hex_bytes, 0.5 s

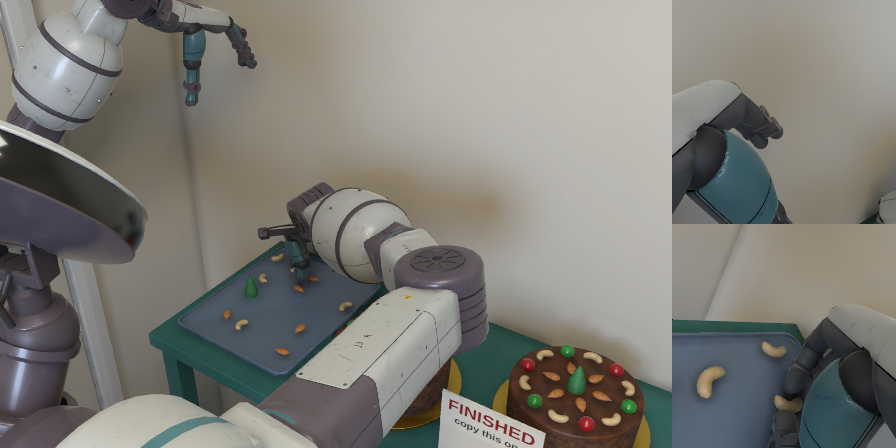R -96 872 1255, -1 100 4, -21 -4 98, 9, tips 24 37 133, 26 79 136, 8 54 93. L -217 437 1245, 13 98 18, -63 22 -74, 119, tips 22 14 152, 30 -130 154, 6 -130 154. Camera 1726, -1 52 86, 100 2 0

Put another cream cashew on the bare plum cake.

8007FF800800800800FEF8008507FF8117B2801800800800801800800800800800000800800800800800800800800800
